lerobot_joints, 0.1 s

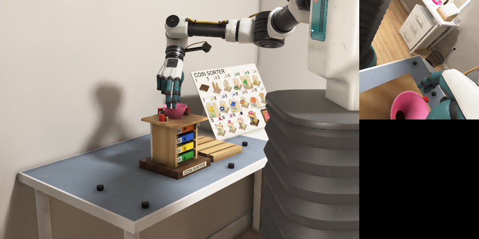R joints 8 71 75 107 -93 -92, 343 -548 226, 3 -1 -100, 20 98 0, 88, tips 15 -5 124, 24 99 125, 7 98 125, -10 39 65, -21 39 59. Torso joints 443. Base. Camera 349 850 516, -1 -97 -24, -100 2 -1
{"j1.pos": 8.4, "j2.pos": 71.3, "j3.pos": 74.7, "j4.pos": 106.5, "j5.pos": -92.9, "j6.pos": -91.6, "grip.pos": 92, "thumb_x.pos": 14.8, "thumb_y.pos": -5.0, "thumb_z.pos": 124.2, "index_x.pos": 23.5, "index_y.pos": 98.7, "index_z.pos": 125.1, "middle_x.pos": 6.6, "middle_y.pos": 98.0, "middle_z.pos": 125.0, "ring_x.pos": -9.5, "ring_y.pos": 39.2, "ring_z.pos": 64.7, "little_x.pos": -21.1, "little_y.pos": 39.3, "little_z.pos": 59.2, "t1.pos": 443.4, "forward.pos": 0.0, "left.pos": 0.0, "turn_left.pos": 0.0}

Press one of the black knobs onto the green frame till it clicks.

{"j1.pos": 8.5, "j2.pos": 71.4, "j3.pos": 74.6, "j4.pos": 106.7, "j5.pos": -93.0, "j6.pos": -91.6, "grip.pos": 92, "thumb_x.pos": 14.9, "thumb_y.pos": -5.4, "thumb_z.pos": 124.1, "index_x.pos": 23.5, "index_y.pos": 99.4, "index_z.pos": 125.1, "middle_x.pos": 6.6, "middle_y.pos": 97.5, "middle_z.pos": 125.0, "ring_x.pos": -9.7, "ring_y.pos": 39.7, "ring_z.pos": 65.4, "little_x.pos": -21.1, "little_y.pos": 39.3, "little_z.pos": 58.9, "t1.pos": 443.4, "forward.pos": -0.1, "left.pos": 0.1, "turn_left.pos": 0.0}
